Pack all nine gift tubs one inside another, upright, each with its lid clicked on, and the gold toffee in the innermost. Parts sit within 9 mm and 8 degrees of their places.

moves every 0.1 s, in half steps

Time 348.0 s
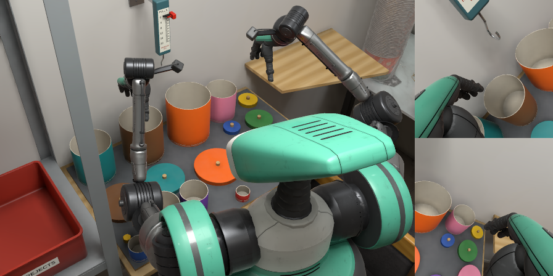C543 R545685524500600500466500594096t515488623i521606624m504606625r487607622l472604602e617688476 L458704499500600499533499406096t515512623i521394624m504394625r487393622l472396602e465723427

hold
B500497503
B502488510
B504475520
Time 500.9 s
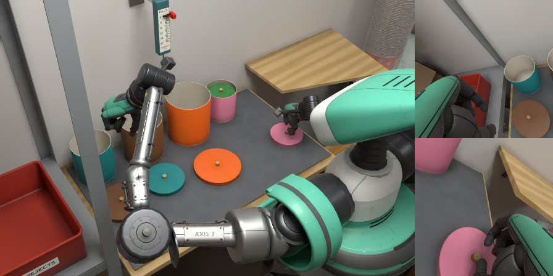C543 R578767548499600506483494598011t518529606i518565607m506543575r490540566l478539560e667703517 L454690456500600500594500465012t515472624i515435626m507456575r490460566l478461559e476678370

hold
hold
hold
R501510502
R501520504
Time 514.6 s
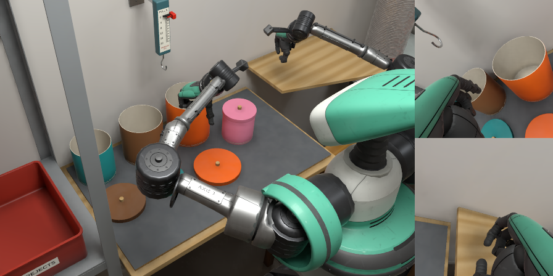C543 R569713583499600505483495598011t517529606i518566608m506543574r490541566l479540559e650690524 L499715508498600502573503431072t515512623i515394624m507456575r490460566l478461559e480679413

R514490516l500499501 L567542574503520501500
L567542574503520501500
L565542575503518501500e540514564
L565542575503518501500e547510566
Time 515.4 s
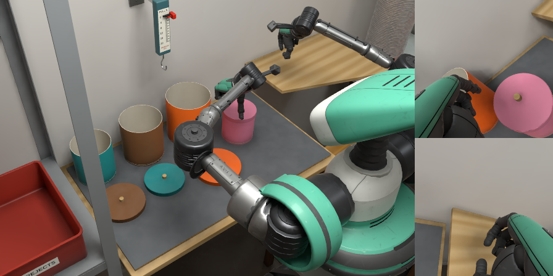C543 R571712585499600505483494598011t517529606i518566608m506543574r490540566l478539560e651690524 L526734539498600503553504415072t515512623i515394624m507456575r490460566l478461559e499687441

L536542540504508501500t500492502i500514502
L521534524t500489501i500516497
L508520510502502499500t500489501i500512494
Lt500491498i500511486
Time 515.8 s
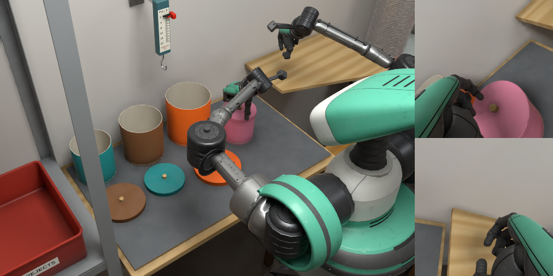C543 R571712585499600505483494598011t517529606i518566608m506543574r490540566l478539560e651690524 L532741545498600504550505413052t515501625i515413622m507456575r490460566l478461559e505691445

Lt500491493i501511485
Lt500489486i501510489
Lt500489484i501510495
L500500500t500489488i501510499
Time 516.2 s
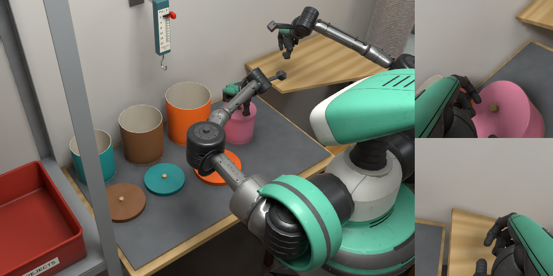C543 R571712585499600505483494598011t517529606i518566608m506543574r490540566l478539560e651690524 L532741545498600505550505413032t516488612i516426608m507456575r490460566l478461559e504691445

Lt501488494i500505500
Lt501489498i500505500
Lt501493500i500501500
Lt500502499i500503499m500501499r500500499l501500499
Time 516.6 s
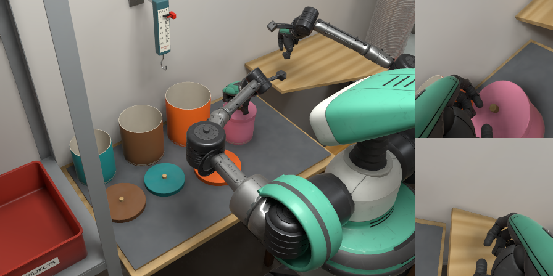C543 R571712585499600505483494598011t517529606i518566608m506543574r490540566l478539560e651690524 L531741545498600505550505413015t517475607i517433608m507456575r490460566l478461559e504691445

Lt500505500i500501500m500501500r500500501l501500500
Lt500499500r500500501
Lr500500501
hold
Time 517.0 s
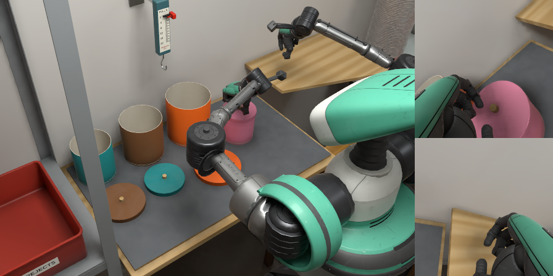C543 R571712585499600505483494598011t517529606i518566608m506543574r490540566l478539560e651690524 L532741545498600505550505413015t517475607i517434608m507457575r490460566l479461559e504691445

Lt500499500i500501500
L501492504t501499500
L501486510t500498499i500502499r500500499
L503492520t501495498i501505498m500500498r500500498l500500498
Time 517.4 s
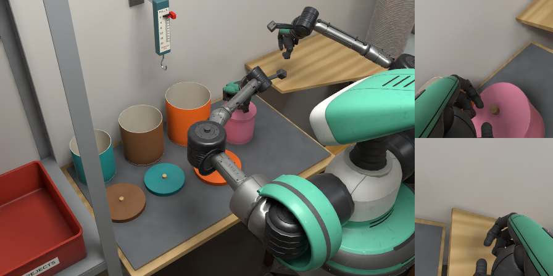C543 R571712585499600505483494598011t517529606i518566608m506543574r490540566l478539560e651690524 L532740546498600505550505413013t517473606i517435607m507457575r490460566l479461559e505691446

L505508526t500498500i500499500m500499500r500500499l499500500
L505512520r500500501l500500501
Lt500501501i499497501r500500501l500500501
L500500500501500502500
